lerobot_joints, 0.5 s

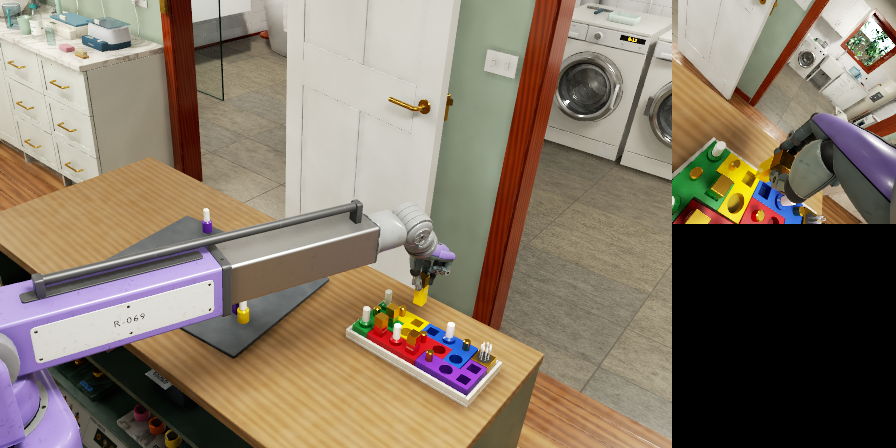R joints 6 88 265 14 -53 -23, 897 -38 154, 0 0 -100, 98 22 0, 17, tips 15 30 122, 24 62 123, 7 63 123, -8 29 64, -17 31 56. Torso joints 702. Base. Camera 9 -794 982, 55 66 -52, 78 -62 5
{"j1.pos": 5.9, "j2.pos": 88.0, "j3.pos": 264.7, "j4.pos": 13.7, "j5.pos": -53.2, "j6.pos": -23.1, "grip.pos": 19, "thumb_x.pos": 14.7, "thumb_y.pos": 30.0, "thumb_z.pos": 121.7, "index_x.pos": 23.9, "index_y.pos": 61.6, "index_z.pos": 122.6, "middle_x.pos": 6.7, "middle_y.pos": 62.9, "middle_z.pos": 122.9, "ring_x.pos": -7.7, "ring_y.pos": 28.9, "ring_z.pos": 64.4, "little_x.pos": -17.0, "little_y.pos": 30.9, "little_z.pos": 56.5, "t1.pos": 702.1, "forward.pos": 0.0, "left.pos": 0.0, "turn_left.pos": 0.0}

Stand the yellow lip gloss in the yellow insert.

{"j1.pos": 5.6, "j2.pos": 85.1, "j3.pos": 266.7, "j4.pos": 12.4, "j5.pos": -49.6, "j6.pos": -19.3, "grip.pos": 2, "thumb_x.pos": 16.1, "thumb_y.pos": 45.7, "thumb_z.pos": 116.1, "index_x.pos": 22.8, "index_y.pos": 53.1, "index_z.pos": 120.7, "middle_x.pos": 6.1, "middle_y.pos": 55.0, "middle_z.pos": 120.0, "ring_x.pos": -7.9, "ring_y.pos": 29.2, "ring_z.pos": 63.4, "little_x.pos": -16.6, "little_y.pos": 31.0, "little_z.pos": 57.1, "t1.pos": 702.1, "forward.pos": 0.0, "left.pos": -0.1, "turn_left.pos": 0.0}
